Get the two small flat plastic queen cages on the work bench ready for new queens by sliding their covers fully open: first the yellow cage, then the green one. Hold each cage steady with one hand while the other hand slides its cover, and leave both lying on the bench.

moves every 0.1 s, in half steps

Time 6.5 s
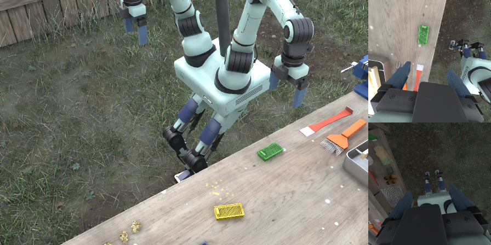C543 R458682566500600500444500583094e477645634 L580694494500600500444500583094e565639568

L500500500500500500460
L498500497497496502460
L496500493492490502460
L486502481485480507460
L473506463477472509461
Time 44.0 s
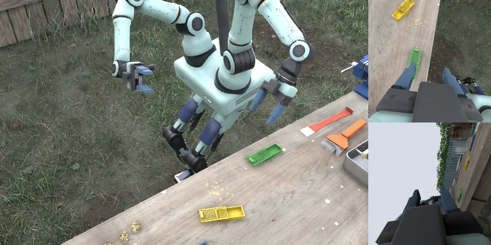C543 R471698519552467422498592460052e446674626 L562709488452582468444500583071e554638569

done
